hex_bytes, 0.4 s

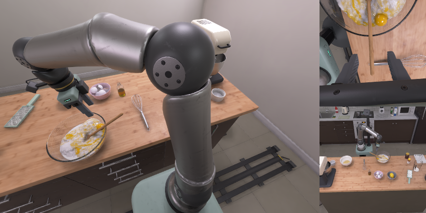R -273 369 311, 15 99 5, -32 0 95, 50. Base. Camera 611, 0 76 65, 100 0 0

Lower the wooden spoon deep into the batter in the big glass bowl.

done
